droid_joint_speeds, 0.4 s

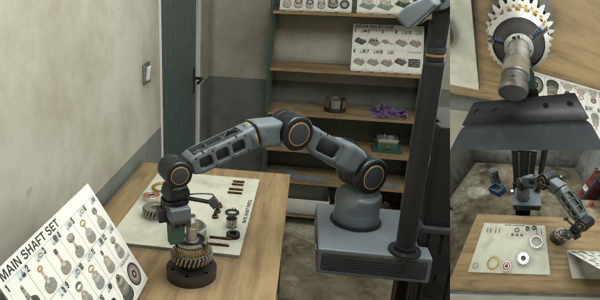R joints -35 52 56 0 73 5, 554 340 120, -1 -1 -100, -50 87 0, 5. Torso joints 528. Base. Camera 269 1510 793, 13 -93 -34, -99 -15 2

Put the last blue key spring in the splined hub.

[0.00, 0.01, 0.00, 0.00, -0.01, 0.00, 0.83, 0.000, 0.000, 0.000, 0.000]
